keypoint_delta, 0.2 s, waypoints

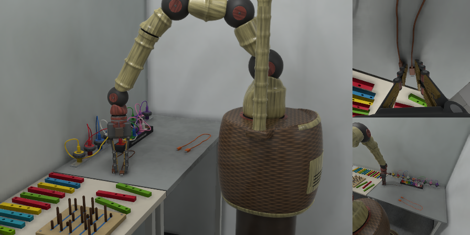R -220 711 1757, 3 99 -15, 99 -1 11, 22. Base. Camera 734, 0 28 96, 100 0 0

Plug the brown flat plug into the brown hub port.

R501503500521499502478500497 B500500500
